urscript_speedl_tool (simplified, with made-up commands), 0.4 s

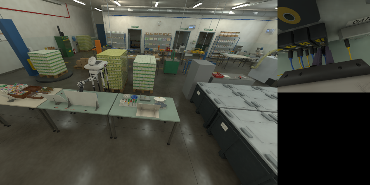R -1120 1185 1548, -5 82 -57, -100 0 9, 13. Base. Camera 1331, 2 55 83, 100 -3 0

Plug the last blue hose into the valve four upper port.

speedl(in_tool([0.028, 0.001, 0.025, 0.00, 0.04, 0.00]), a=5)
rq_move(255)
set_base([0.000, 0.000, 0.000])
